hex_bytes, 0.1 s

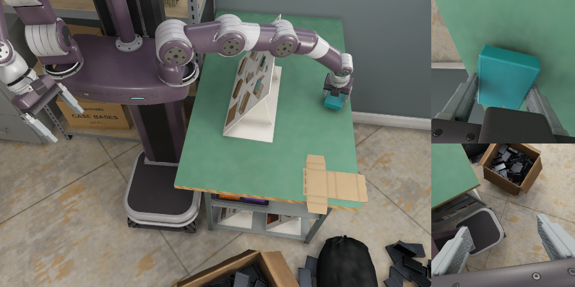R -408 670 527, 39 90 -19, -42 -1 -91, 94. L 461 996 904, 21 95 23, -90 9 43, 70. Base. Camera 1035, -2 83 56, 100 2 0

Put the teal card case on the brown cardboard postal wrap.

7FC7FE7FD80080080000089F7E574D8027FC7E55F5800800800
